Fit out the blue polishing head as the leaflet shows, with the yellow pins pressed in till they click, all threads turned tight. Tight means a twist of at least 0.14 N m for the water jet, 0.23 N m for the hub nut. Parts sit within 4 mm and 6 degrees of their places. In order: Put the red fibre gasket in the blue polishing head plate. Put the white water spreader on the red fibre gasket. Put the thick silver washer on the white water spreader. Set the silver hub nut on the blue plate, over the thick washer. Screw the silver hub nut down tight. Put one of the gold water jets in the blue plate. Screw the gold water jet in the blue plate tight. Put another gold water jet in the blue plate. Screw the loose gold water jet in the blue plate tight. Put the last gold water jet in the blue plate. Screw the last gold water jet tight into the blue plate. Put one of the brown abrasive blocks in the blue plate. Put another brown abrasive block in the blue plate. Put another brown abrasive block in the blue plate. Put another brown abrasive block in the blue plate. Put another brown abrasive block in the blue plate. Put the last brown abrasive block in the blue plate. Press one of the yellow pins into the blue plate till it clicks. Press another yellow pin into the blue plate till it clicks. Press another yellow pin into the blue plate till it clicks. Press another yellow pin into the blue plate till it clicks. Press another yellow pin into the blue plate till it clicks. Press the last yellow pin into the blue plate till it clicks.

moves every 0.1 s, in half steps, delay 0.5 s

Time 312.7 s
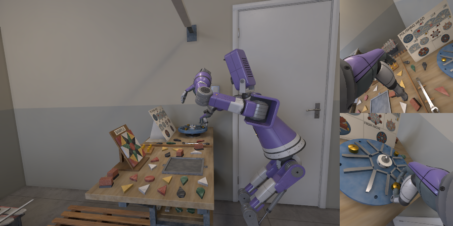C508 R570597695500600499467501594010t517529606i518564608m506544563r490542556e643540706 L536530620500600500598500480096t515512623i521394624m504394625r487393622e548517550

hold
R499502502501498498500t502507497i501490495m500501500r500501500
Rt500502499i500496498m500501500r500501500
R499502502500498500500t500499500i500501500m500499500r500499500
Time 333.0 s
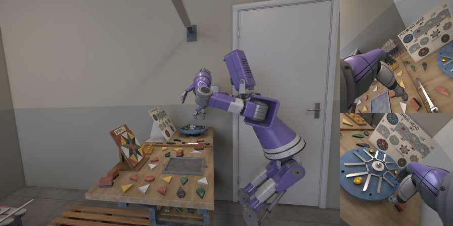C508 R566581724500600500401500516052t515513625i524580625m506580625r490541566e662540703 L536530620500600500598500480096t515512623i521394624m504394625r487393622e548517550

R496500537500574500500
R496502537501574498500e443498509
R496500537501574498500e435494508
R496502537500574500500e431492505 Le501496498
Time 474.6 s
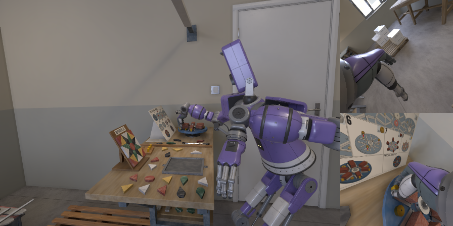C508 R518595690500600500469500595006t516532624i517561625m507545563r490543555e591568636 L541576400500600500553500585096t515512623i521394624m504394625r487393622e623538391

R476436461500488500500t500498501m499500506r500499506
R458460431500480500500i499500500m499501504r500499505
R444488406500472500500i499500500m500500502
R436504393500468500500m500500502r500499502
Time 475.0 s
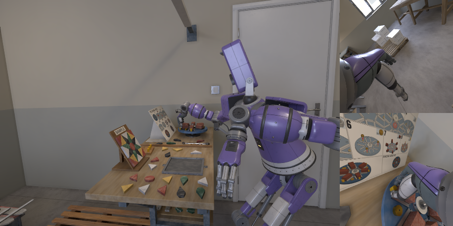C508 R518590690500600500469500595014t516527624i516568626m507544567r490542558e590566637 L541576400500600500553500585096t515512623i521394624m504394625r487393622e623538391

R436510393500470500500e484488501
R436514396497470500500
R437518395497468500500
R436520393499468502500
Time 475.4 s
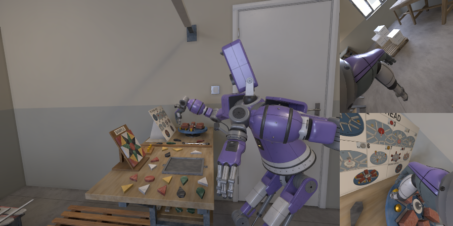C508 R510581677500600500456500590017t515524625i515569626m506543573r490541565e588562637 L541576400500600500553500585096t515512623i521394624m504394625r487393622e623538391

R436522396499470502500
R434522395497468500500
R434522392497468500500
R434522395499468502500
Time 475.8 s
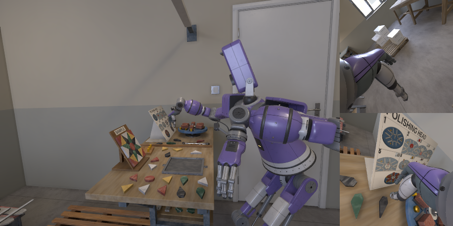C508 R497584655501600500437500578017t515524625i515569626m506543574r490540566e584559637 L541576400500600500553500585096t515512623i521394624m504394625r487393622e623538391

R436522396499470502500
R436522396499470502500
R438520397499470502500
R437522395500468500500
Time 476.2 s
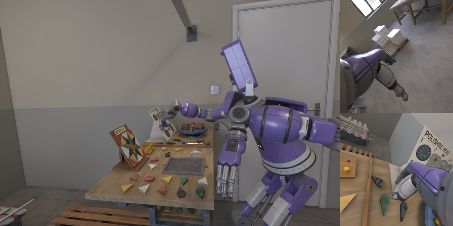C508 R483588633501600500422501562017t515524625i515569626m506543574r490540566e573563632 L541576400500600500553500585096t515512623i521394624m504394625r487393622e623538391

R438520397500470500500
R442520405499472502500
R452516419499476502500
R465512439499482502500
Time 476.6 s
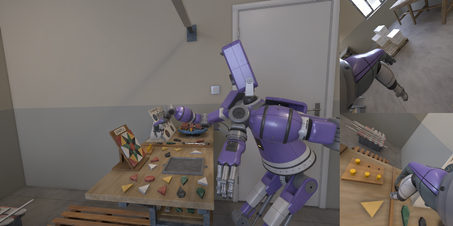C508 R470593611500600500410501543017t515524625i515569626m506543574r490540566e560571621 L541576400500600500553500585096t515512623i521394624m504394625r487393622e623538391

R476508458502488501500
R488504479
hold
hold
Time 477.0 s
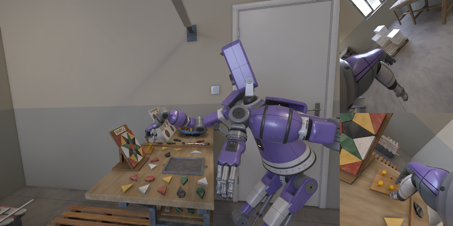C508 R458596591501600500403501524017t515524625i515569626m506543574r490540566e549573609 L541576400500600500553500585096t515512623i521394624m504394625r487393622e623538391

hold
R500520503
R500540503
R499546502497500500500
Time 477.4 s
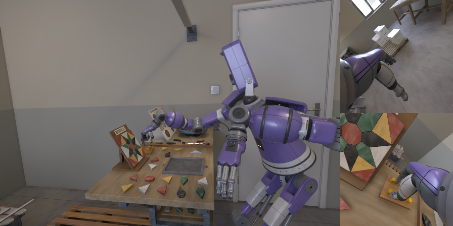C508 R455597585500600501402500519017t515524625i515569626m506543574r490540566e546573605 L541576400500600500553500585096t515512623i521394624m504394625r487393622e623538391

R500538500
R500522500
hold
hold
hold
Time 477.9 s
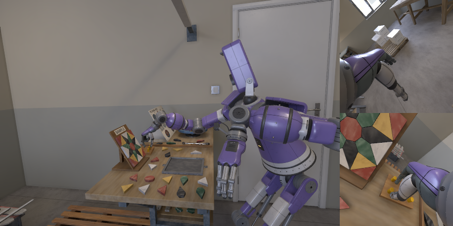C508 R455603586500600500402500519017t515524625i515569626m506543574r490540566e548576605 L541576400500600500553500585096t515512623i521394624m504394625r487393622e623538391

Rt500506500i500494500
hold
Rt499505500i500494500
Rt500505500i501494500
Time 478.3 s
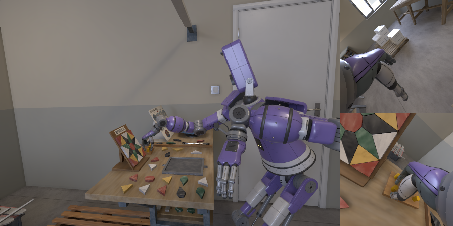C508 R455607586500600499402500519017t515524625i515569626m506543574r490540566e548577605 L541576400500600500553500585096t515512623i521394624m504394625r487393622e623538391

Rt500505500i501494500
Rt500505500i501494500
Rt500503499i500495499
Rt501510497i501489496m500500498r500501498
Rt502516494i503484493m500500497r500500497
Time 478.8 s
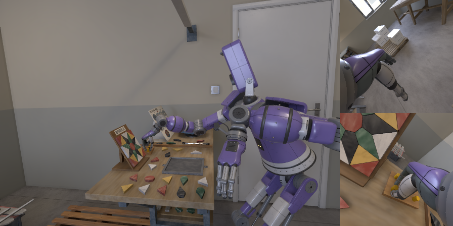C508 R455607586500600499402500519007t515531625i515562626m506543574r490540566e548577605 L541576400500600500553500585096t515512623i521394624m504394625r487393622e623538391

Rt502518493i503484493m500500497r500500497
Rt502519494i503483494m500500497r500500497
Rm500500497r500500497
Rt502518494m500500497r500500497
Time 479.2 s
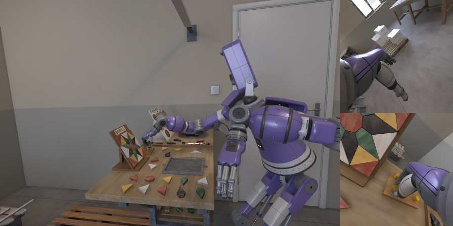C508 R455606586500600499402500519004t515532625i516559626m506543574r490540565e548577605 L541576400500600500553500585096t515512623i521394624m504394625r487393622e623538391

Rt502517494i502481493m500500497r500500497
hold
R500498500t503517494m500500497r500501498
R500492500
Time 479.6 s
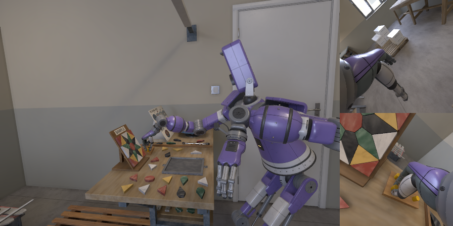C508 R455607586500600499402500519002t515534624i517559626m506544570r490540561e548577605 L541576400500600500553500585096t515512623i521394624m504394625r487393622e623538391

R500486500i502482493m500500497r500501498
R500480500
R500470500
R500458500m500501499r500502499
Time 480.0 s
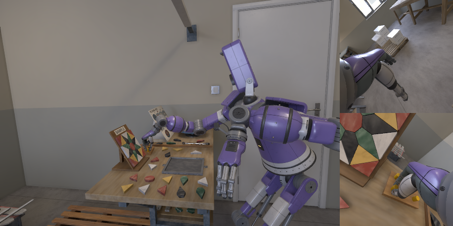C508 R455606586500600499402500519002t515534624i516559626m506544566r490541558e548577605 L541576400500600500553500585096t515512623i521394624m504394625r487393622e623538391

R500454500
R500456500
R500470500
R500486500
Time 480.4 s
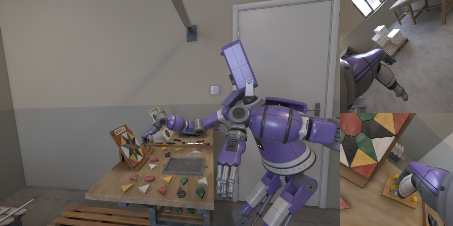C508 R455602586500600499402500519002t515534624i516559626m506544564r490542556e547576605 L541576400500600500553500585096t515512623i521394624m504394625r487393622e623538391

R500498500501500498500
hold
hold
B499498500
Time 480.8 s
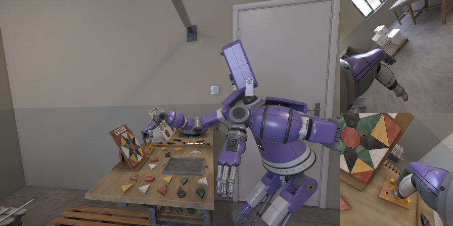C508 R455594586500600499402500519003t515534624i516559626m506545563r490543555e545572605 L541576400500600500553500585096t515512623i521394624m504394625r487393622e623538391

B497492500
B493484500
B490476500
B488471500
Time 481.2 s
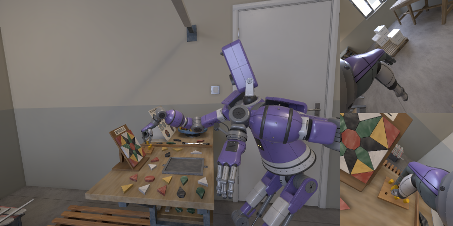C508 R455593586501600500402501519003t515534624i516559626m506545563r490543555e545572605 L541576400500600500553500585096t515512623i521394624m504394625r487393622e623538391

B487468500
B487469500
B488473500
B491479500
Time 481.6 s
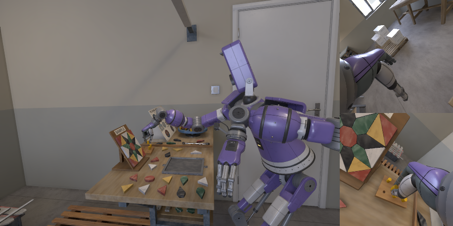C508 R457593591501600500402501519003t515534624i516559626m506545563r490543555e547572611 L542577405500600500553500585096t515512623i521394624m504394625r487393622e625538397

B494487500
hold
hold
hold
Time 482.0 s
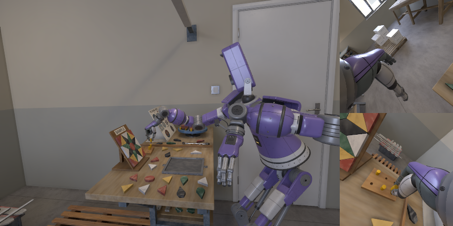C508 R460594605501600500402501519003t515534624i516559626m506545563r490543555e550572625 L546576419500600500553500585096t515512623i521394624m504394625r487393622e628538410

hold
hold
hold
hold
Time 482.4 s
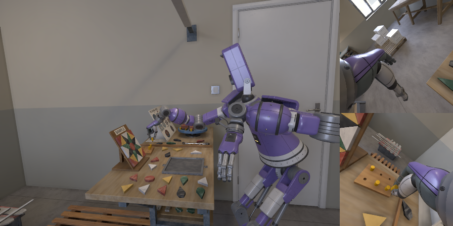C508 R461593609501600500402501519003t515534624i516559626m506545563r490543555e551572628 L547576423500600500553500585096t515512623i521394624m504394625r487393622e629538414

R524494514500514500500
R552488534500530500500
R581480555500544500500
R597476564500554500500
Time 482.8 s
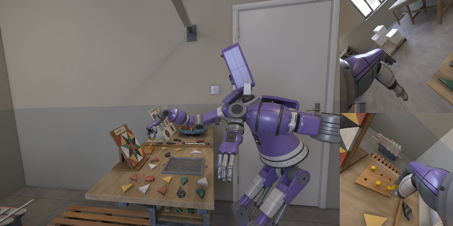C508 R461593608501600500402501519003t515534624i516559626m506545563r490543555e551572628 L547576422500600500553500585096t515512623i521394624m504394625r487393622e629538414

R605474569500560500500
R609474572501562498500
R610474573501562498500e556472559
R609474572500560497500e563442571
R612472574500562497500e574404582
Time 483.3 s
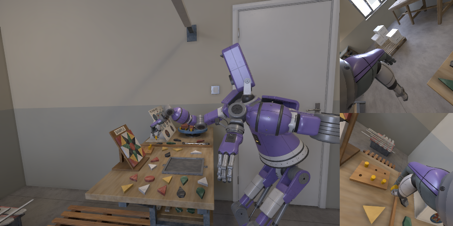C508 R473590617500600500409500541003t515534624i516559626m506545563r490543555e560574637 L547576422500600500553500585096t515512623i521394624m504394625r487393622e629538414

R608474569500560497500e577380574
R604478568500558497500e579376558
R599480565500556497500
R597480561500554497500e581330520
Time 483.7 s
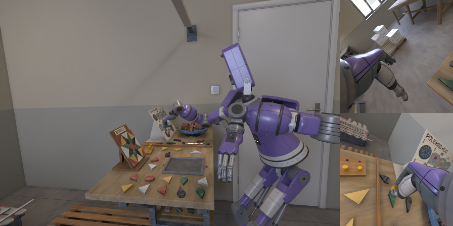C508 R496585631499600500435499576003t515534624i516559626m506545563r490543555e572568650 L547576422500600500553500585096t515512623i521394624m504394625r487393622e629538414

R599484557500554497500
R607488560498556499500
R612492564498560499500
R614496563498560499500
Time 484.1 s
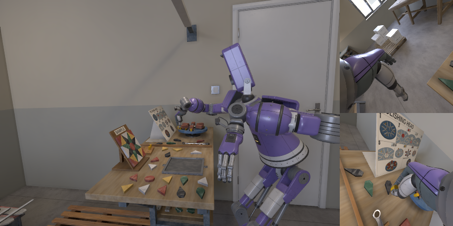C508 R517580646499600500472500596003t515534624i516559626m506545563r490543555e589542663 L547576422500600500553500585096t515512623i521394624m504394625r487393622e629538414

R614498563501560498500
R614502563501560498500
R607508560500556497500
R582524553498546499500
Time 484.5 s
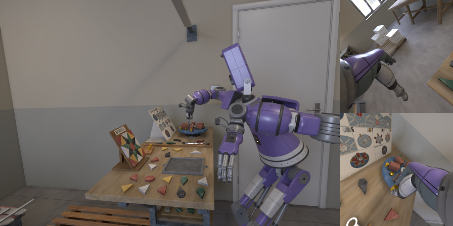C508 R538577658499600500512500599003t515534624i516559626m506545563r490543555e606513661 L547576422500600500553500585096t515512623i521394624m504394625r487393622e629538414

R538544536501526498500
R504556522501510498500
R490556515
R489540509
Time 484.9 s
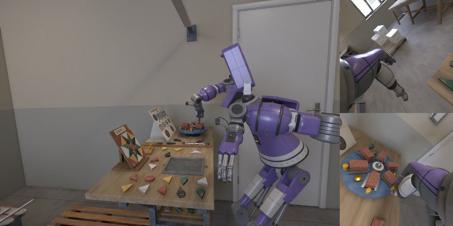C508 R562577672499600500553500585003t515534624i516559626m506545563r490543555e621503655 L547576422500600500553500585096t515512623i521394624m504394625r487393622e629538414

R495518504
hold
hold
hold
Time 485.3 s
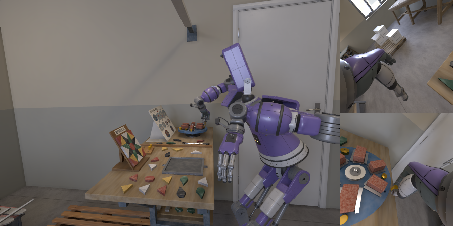C508 R569587679500600500567500575003t515534624i516559626m506545563r490543555e619505657 L547576422500600500553500585096t515512623i521394624m504394625r487393622e629538414

R497500500
R497502500
R499506502
R500510500
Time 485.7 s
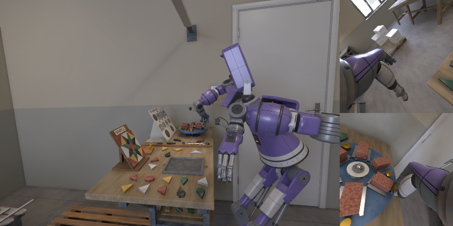C508 R568590680500600500566500575003t515534624i516559626m506545563r490543555e617507658 L547576422500600500553500585096t515512623i521394624m504394625r487393622e629538414

R500512500
R500512500t504517494
R500508500
hold
hold
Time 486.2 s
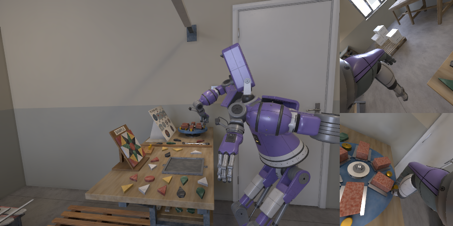C508 R568591680500600500566500575003t515534624i516559626m506545563r490543555e617507658 L547576422500600500553500585096t515512623i521394624m504394625r487393622e629538414

R500508500t503520492i504479491
R500512497t503521492i504478491
R498516496
R498516496
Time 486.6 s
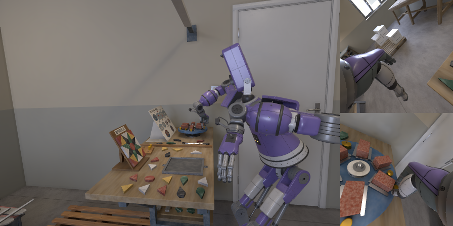C508 R568593680500600500566500575003t516534624i516559626m506545563r490543555e616508658 L547576422500600500553500585096t515512623i521394624m504394625r487393622e629538414

R500516497i502478490
R498518496
R498518496
R500518497
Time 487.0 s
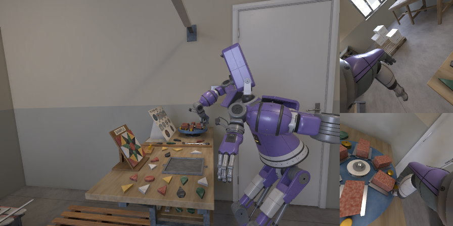C508 R568594680500600500566500575003t516534624i518559626m506545563r490543555e616508659 L547576422500600500553500585096t515512623i521394624m504394625r487393622e629538414

R500516497
R498518496
R498520496
Rt501521492i504478491
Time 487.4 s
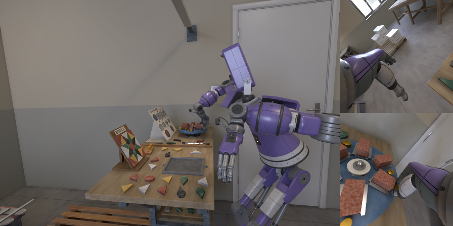C508 R568595680500600501566500575002t516534624i516559625m506545563r490543555e615509659 L547576422500600500553500585096t515512623i521394624m504394625r487393622e629538414

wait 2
R500506497t501511497i502489496
R500496500t501500500i500499500
R500496500498500499500t500499500i500501500
R500496500t500499500i500501500
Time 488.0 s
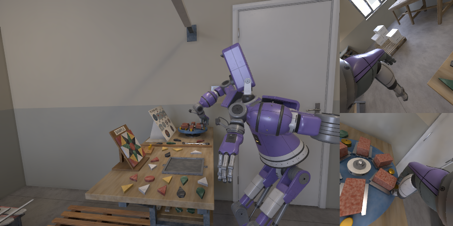C508 R568595680500600501567499575002t515534624i516559625m506545563r490543555e615509659 L547576422500600500553500585096t515512623i521394624m504394625r487393622e629538414

Rt500499500i500501500
R500492500t500498500i499502500
R500472500t500492500i499508499m500498503r500498504
R497448498500498500500m500497505r500497506
R480438483500486500500t500495500i500505500m500499507r500497507
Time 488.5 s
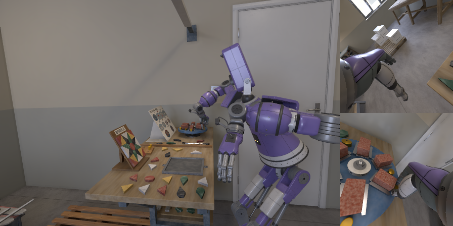C508 R568595680500600500566500575006t516532624i516561626m506545563r490543555e615508659 L547576422500600500553500585096t515512623i521394624m504394625r487393622e629538414

R457440467500470500500r500499506
R431464449500452500500r500500504
R407486434500438500500m500500502
R400500427500434500500m500500502r500500501
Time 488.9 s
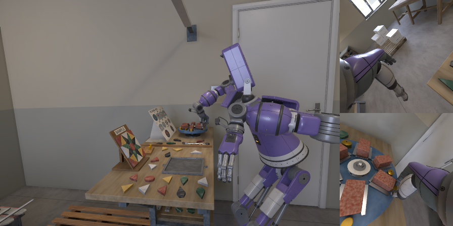C508 R568591680500600500566500575013t516527624i515566625m506543565r490542558e617506658 L547576422500600500553500585096t515512623i521394624m504394625r487393622e629538414

R397504425500432500500m500500502r500500501e445552522
R397506425499430502500m500500502e441566522
R400508427499432502500m500501502e439574518
R398510426499430502500
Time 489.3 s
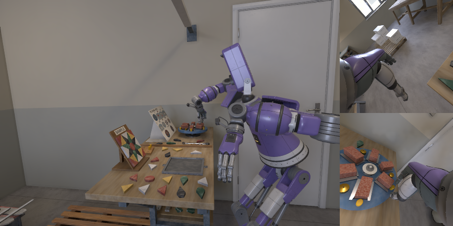C508 R557580671500600500545500589017t515524624i515570626m506543571r490540565e614506658 L547576422500600500553500585096t515512623i521394624m504394625r487393622e629538414

R398516426499432502500
R397520425499430502500
R398524426500432500500
R398524426500432500500e428632464
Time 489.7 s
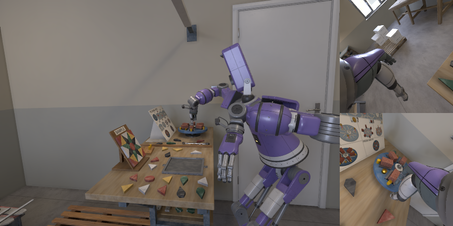C508 R536581656500600500497500600017t515524624i515570626m506543573r490540566e601519662 L547576422500600500553500585096t515512623i521394624m504394625r487393622e629538414

R397522425499432502500e433582460
R398522426500432503500
R399524424500432503500
R398524426499432502500
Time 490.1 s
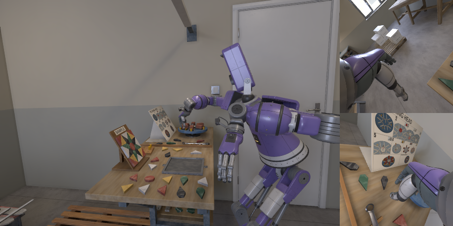C508 R515584640500600500449500586017t515524624i515569626m506543574r490540566e587548661 L547576422500600500553500585096t515512623i521394624m504394625r487393622e629538414

R397524425499430502500
R397524425499430502500
R400522427499432502500
R408520433500438503500
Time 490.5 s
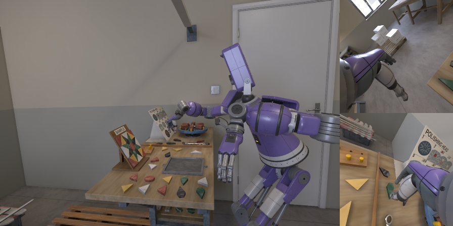C508 R494589625501600500415500553017t515524624i515569626m506543574r490540566e573563652 L547576422500600500553500585096t515512623i521394624m504394625r487393622e629538414

R419518441499446504500
R437514453499458502500
R457510470499472502500
R477506484500486503500
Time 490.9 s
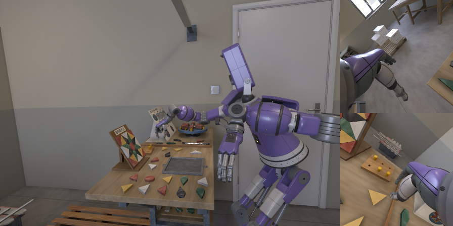C508 R473593609501600500400501505017t515524624i515569626m506543574r490540566e558568639 L547576422500600500553500585096t515512623i521394624m504394625r487393622e629538414

hold
hold
R500500503
hold
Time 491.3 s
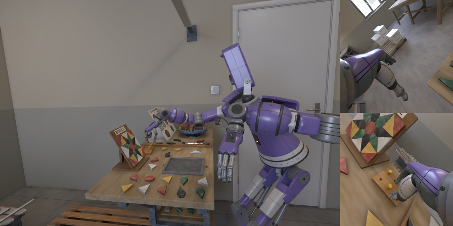C508 R458597597501600500404501471017t515524624i515569626m506543574r490540566e548567627 L547576422500600500553500585096t515512623i521394624m504394625r487393622e629538414

hold
R500520503
R499540504
R499548504498500499500
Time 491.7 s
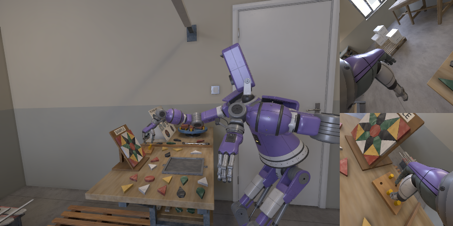C508 R456597596500600500406500467017t515524624i515569626m506543574r490540566e547567626 L547576422500600500553500585096t515512623i521394624m504394625r487393622e629538414

R499538502
R500524500
hold
hold
